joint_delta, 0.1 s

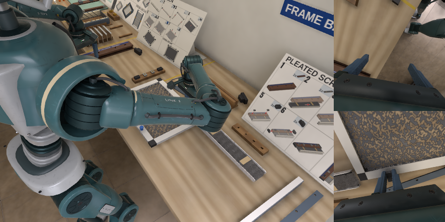R joints 66 34 -82 84 -110 83 -115, 504 -169 877, 1 -1 -100, 25 97 -1, 15. L joints 72 77 -81 131 -98 87 -37, 329 300 981, -1 1 -100, -100 0 1, 110. Torso joints 459. Base. Camera -115 -597 1577, 53 48 -70, 67 -74 1

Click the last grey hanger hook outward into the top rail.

R502500501500501501500485
